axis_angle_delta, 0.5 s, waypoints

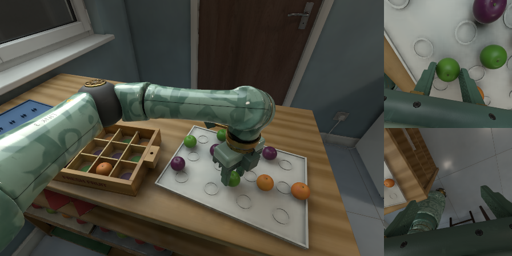R 543 -384 302, 0 0 -100, 0 -100 0, 110. L 495 66 48, 0 0 -100, 86 -51 0, 41. Base. Head 26 41. Camera 198 37 456, 68 33 -66, 44 -90 0

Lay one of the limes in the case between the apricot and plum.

right position: 0.0 0.0 0.0; rotation: 0.47 -0.88 -0.09 0.2
left position: -1.6 4.3 7.6; rotation: -0.73 -0.68 -0.05 0.5; gripper: 4.0
base: 0.0 0.0 0.0
